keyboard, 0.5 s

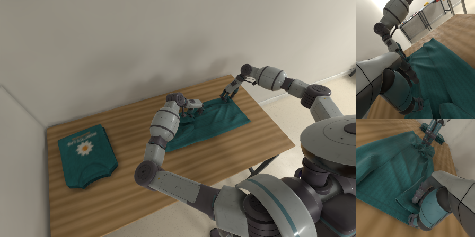R 422 1057 977, 1 100 0, -92 1 -40, 31, tips 21 33 153, 30 85 154, 6 85 154. L 147 993 770, 13 99 11, -88 16 -44, 40, tips 21 -28 153, 30 -88 155, 6 -88 154. Base. Camera 1080, 2 81 59, 100 -3 0

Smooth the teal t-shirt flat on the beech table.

L> d1 f10 k1 e19 j1
